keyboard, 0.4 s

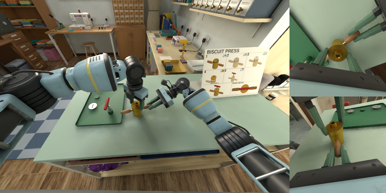R 29 430 345, -83 48 -26, -30 0 95, 19. L -42 391 324, 0 100 0, 78 0 -63, 59. Base. Camera 472, 0 71 70, 100 0 0

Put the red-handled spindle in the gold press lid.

R> x12 L> r4 z13
